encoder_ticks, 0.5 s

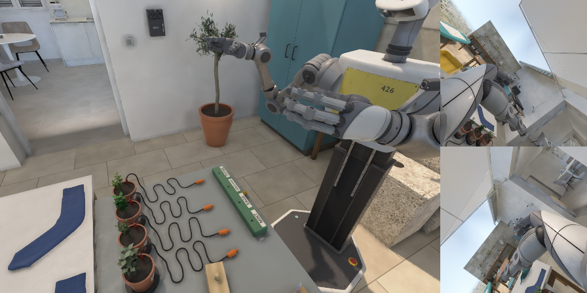R joints -20 38 78 138 -117 52 -85, 345 -543 582, 95 27 14, 25 -96 13, 98, tips 9 -10 133, 23 112 135, 6 97 133, -12 103 132. L joints 54 57 -25 125 -143 32 -45, 571 26 613, 13 -98 12, -98 -15 -15, 104, tips 9 10 133, 25 -112 135, 7 -113 135, -11 -113 131. Torso joints 775. Base. Camera 960 249 777, -51 -64 -58, -79 62 2
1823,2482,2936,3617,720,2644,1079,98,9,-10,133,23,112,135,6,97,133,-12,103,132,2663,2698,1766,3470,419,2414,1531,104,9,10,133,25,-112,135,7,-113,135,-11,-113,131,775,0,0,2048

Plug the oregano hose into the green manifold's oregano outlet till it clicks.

1822,2482,2937,3617,720,2644,1080,74,9,-10,133,17,112,134,7,47,81,-11,43,75,2663,2698,1766,3471,419,2414,1531,104,9,10,133,25,-112,135,7,-113,135,-11,-113,131,775,0,0,2048
